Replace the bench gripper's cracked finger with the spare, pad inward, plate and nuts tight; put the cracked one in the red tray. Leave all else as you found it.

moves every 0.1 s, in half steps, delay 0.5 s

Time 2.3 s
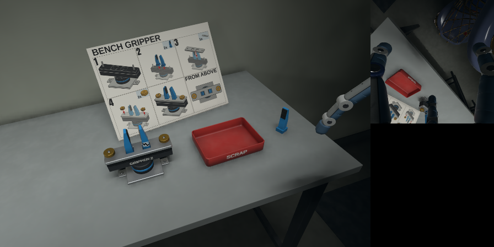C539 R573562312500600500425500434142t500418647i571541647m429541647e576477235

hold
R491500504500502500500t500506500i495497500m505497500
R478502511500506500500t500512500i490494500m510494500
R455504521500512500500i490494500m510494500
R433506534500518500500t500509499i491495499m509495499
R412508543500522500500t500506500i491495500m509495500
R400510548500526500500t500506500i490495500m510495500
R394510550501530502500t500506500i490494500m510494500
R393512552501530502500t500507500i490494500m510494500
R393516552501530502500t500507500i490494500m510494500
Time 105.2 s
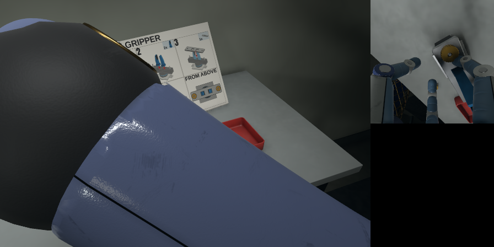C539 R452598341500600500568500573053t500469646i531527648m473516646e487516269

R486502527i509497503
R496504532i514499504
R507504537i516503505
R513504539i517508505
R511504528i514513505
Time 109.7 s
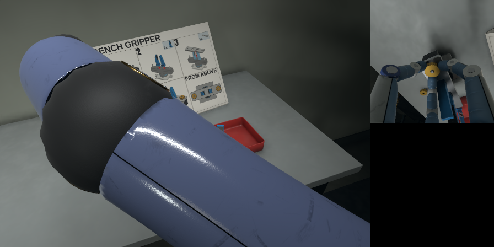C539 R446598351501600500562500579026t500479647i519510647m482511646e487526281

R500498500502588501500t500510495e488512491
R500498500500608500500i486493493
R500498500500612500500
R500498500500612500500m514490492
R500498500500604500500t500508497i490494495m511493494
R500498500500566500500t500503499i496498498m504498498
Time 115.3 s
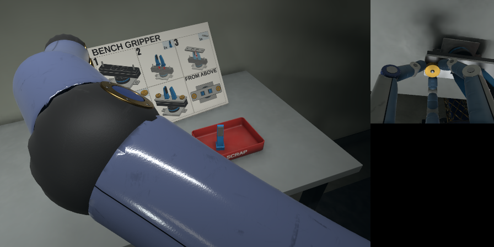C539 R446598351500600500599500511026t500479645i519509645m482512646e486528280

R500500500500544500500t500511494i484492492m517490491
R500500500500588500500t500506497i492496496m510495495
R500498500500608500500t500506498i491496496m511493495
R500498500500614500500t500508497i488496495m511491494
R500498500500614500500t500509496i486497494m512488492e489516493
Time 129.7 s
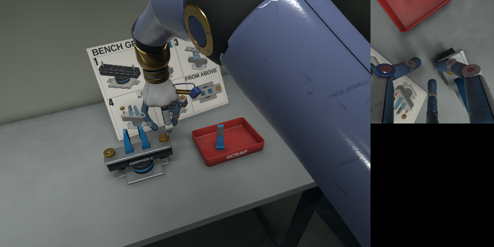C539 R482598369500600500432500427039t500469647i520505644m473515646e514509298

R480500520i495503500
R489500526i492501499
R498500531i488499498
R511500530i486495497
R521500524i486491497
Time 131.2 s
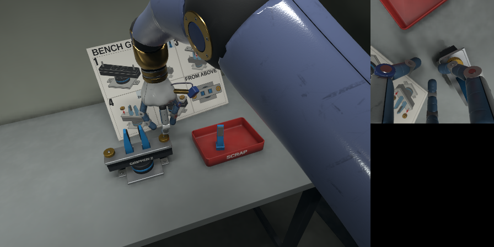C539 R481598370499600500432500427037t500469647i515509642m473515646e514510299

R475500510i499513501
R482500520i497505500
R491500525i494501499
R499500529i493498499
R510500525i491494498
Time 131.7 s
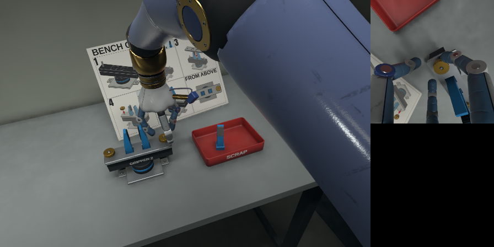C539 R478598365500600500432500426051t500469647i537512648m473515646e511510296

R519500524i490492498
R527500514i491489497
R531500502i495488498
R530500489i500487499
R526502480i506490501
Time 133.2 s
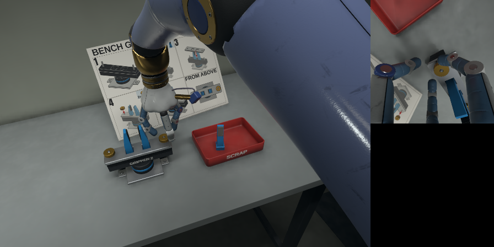C539 R480598364500600500432500427047t500469647i531509647m473515646e513506294

R487500509i498500499
R475500518
R473502522
R479500523i497498499
R490500528i494496499
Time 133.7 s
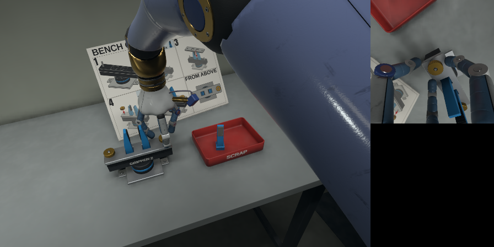C539 R480598363500600500432500427047t500469647i528516647m473515646e513506294

R500500531i493494498
R511500528i493492498
R521500524i494491498
R527500514i497492499
R531500502i501494500
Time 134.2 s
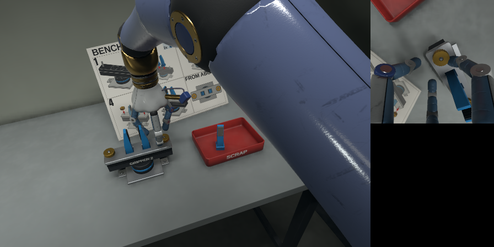C539 R475598367500600499432500427050t500469647i531520648m473515646e510514299

R528502489i505496501
R522502479i509497502
R514502473i513499503
R504502468i514503504
R495502464i515507505
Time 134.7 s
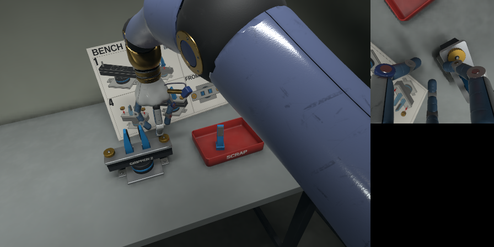C539 R478598372500600500432499427041t500469647i518516644m473515646e513515301

R487502463i512511505e488482474
R488500476i507511503
Ri499505500
Ri495502499
Ri494500499
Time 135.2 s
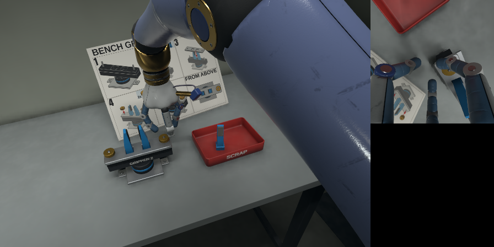C539 R482598367500600500432500427042t500469647i525505644m473515646e514508296

R501500498t500503500i495499499m502499500
R505500491t500505500i494497499m504498500
R506500485500498500500t500506500i494497500
R503500488500490500500m504498500
R501500496500484500500t500501500i499500500m501499500
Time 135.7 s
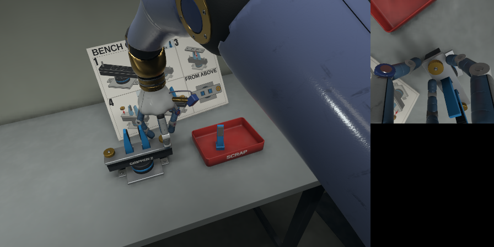C539 R480598363500600500432500427048t500469647i531516647m473515646e512507294

R500500500500488500500t500505498i494497497m506496498
R500500500500494500500t500500499i498499500m501499500
Rt500499500
Rt500498501i500500501m500500501
Ri496498501m503498501
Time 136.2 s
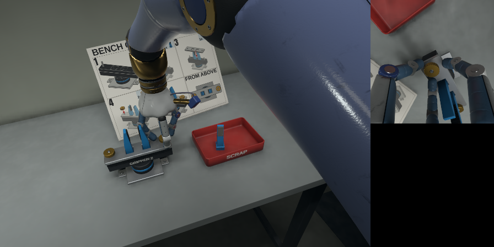C539 R481598361500600500436500423036t500475647i523514647m477513646e513505293

Rt500499500i495497500m504498500
Rt500502499i498499499m502499499
Rt500508497i493495496m508496496
Rt500514496i487492493m514492493
Rt500516494i482490490m518490490
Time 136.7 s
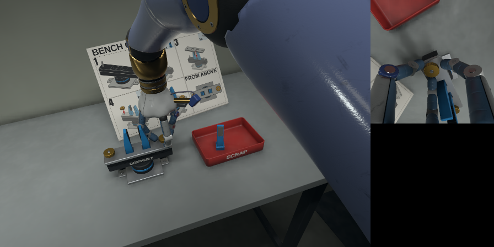C539 R481598361500600500439500421032t500475647i520512647m480511647e513505293

Rt500514494
R500498500500508500500
R500498500500546500500i485489491
R500498500500588500500m515489491
R500498500500608500500i484490491
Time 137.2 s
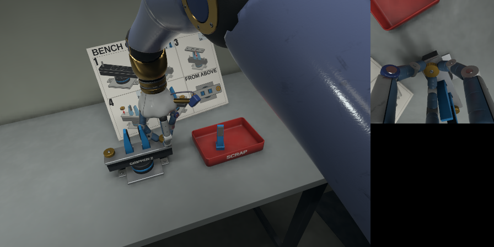C539 R481598361500600500439500421023t500479646i516510645m484510645e513505293

R500498500500612500500
R502498499500612500500e473510485
R502498499500604500500
R501498498500566500500
Ri484492491m514487491
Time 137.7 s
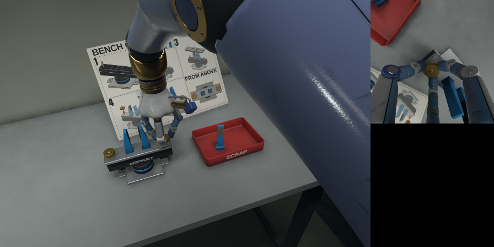C539 R480598361500600500407500463022t500480646i516509645m485511645e511506291

hold
R502498499
Rt500510496i488494494m511490494
Rt500503499i496498498m504496498
R501498498500488500500t500499500i501500500m500501500
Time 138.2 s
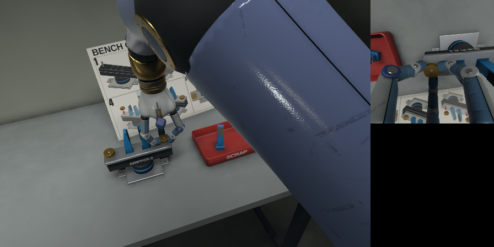C539 R480598361500600500405500532022t500480645i516509645m485511645e506507289

R500498500500450500500t500499500m499501500
R500498500500412500500t500501500i500499500m501500500
R500500500500390500500t500500499i500499500m501500500
R500500500500386500500m500500499e519494513
R500500500500388500500i500500499
R500498500500396500500t500498501i501501501m500497501
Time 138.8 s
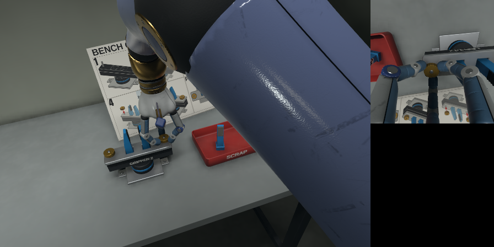C539 R480598361500600500403500525025t500479646i517510646m483512646e507507289

R500498500500436500500t500503499i495497498m505495498
R500500500500486500500t500509497i488492494m512492494
R500500500500544500500t500514494i481489490m518490490
R502500501500588500500t500508497i488493494m510494495
R502500501500610500500m509493495
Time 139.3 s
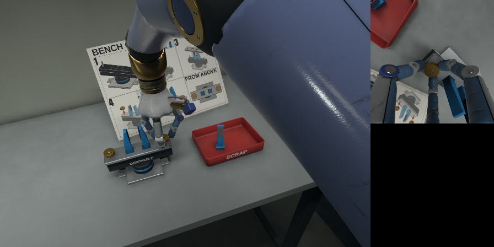C539 R480598361500600500426500433026t500477645i517510646m483512645e513505293

R502498499500614500500t500509497i488493494m509492495e474508483
R502498501500614500500t500510496i485495493m510488493
R502500501500604500500t500511495i483495492m511485492
R500498500500566500500t500512494i481497491m511482491
R501498498500526500500i481498491
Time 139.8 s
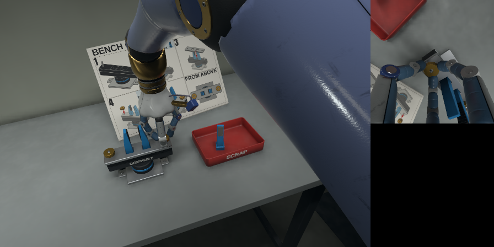C539 R480598361500600500412500453022t500479645i516509645m486511645e511506292

Ri481501492m511481491
Rt500511495m510480491
Rt500508496i488497494m510487493
R502498501500498500500t500503499i495500498m503495498
R502498501500496500500t500499500i501500500m500501500
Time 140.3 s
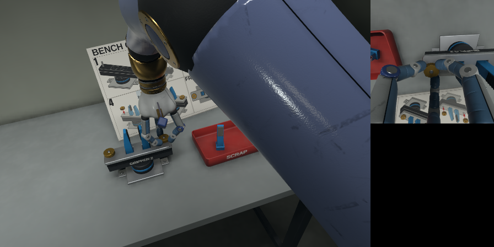C539 R480598361500600500405500532021t500480645i516504645m487514645e506507289

R502500501500492500500t500499500i501501500m499500500
R502500501500486500500t500498500i501501500m498500500
R500500500500468500500t500498500i501501500m497500500
R500500500500456500500t500497500i502502500m497501500
R500498500500468500500t500499500
hold
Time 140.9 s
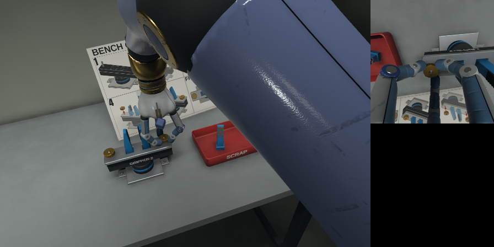C539 R480598361500600500405500530024t500479645i518505645m486516646e507507289

R500500500t500501500m499500500
Rt500499500i503504500m496499500
Rt500498501i503505501m495498501
Rt500497501i503505501
R500490500
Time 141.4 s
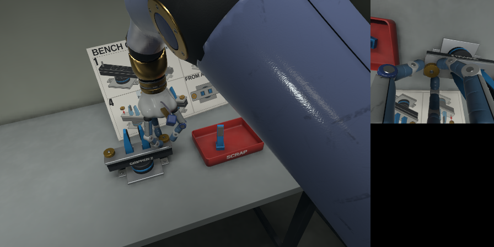C539 R481598361500600500400500505030t500476645i520507645m483516646e508506290

R500476500i501502501m498499500
R500452500
R500426500e508480486
R502410492t500494500i505504500m494503500e510474480
R505412481498502499500t500488500i509506500m490506500
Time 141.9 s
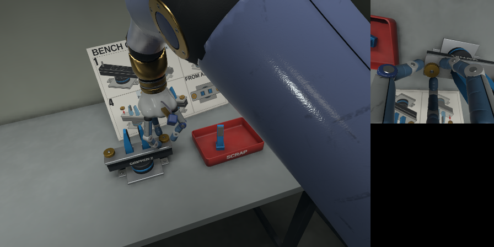C539 R481598361500600500400500505036t500474646i523512646m478514647e509506290

R513422460498506499500t500485500i513508500m487508500
R522438431500508500500m490506500
R529454415500508500500
R530464411498508499500m497501500
R524474424499506498500
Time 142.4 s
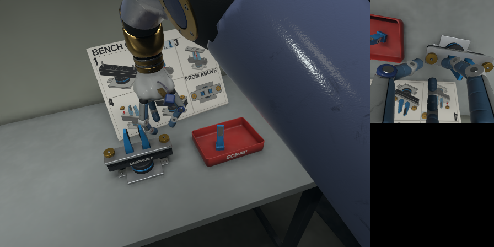C539 R481581360499600501400499505043t500471646i525514647m475515647e511500285

R517484444499504498500
R511490468
hold
hold
R500502500
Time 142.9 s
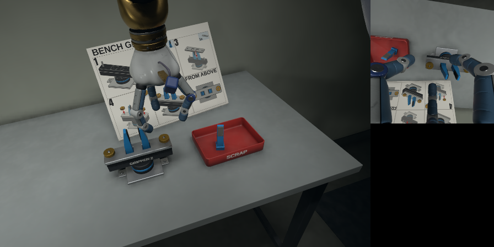C539 R487568341499600501401499512069t500458646i537521647m463521647e522485268

hold
hold
hold
hold
hold
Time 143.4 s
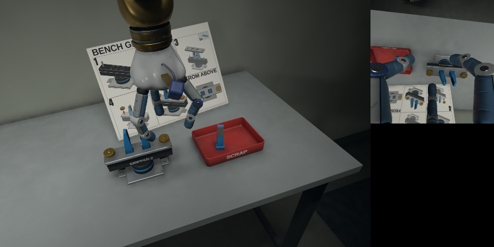C539 R488566335500600500401500513069t500458646i537521647m463521647e525483265

hold
hold
hold
hold
hold
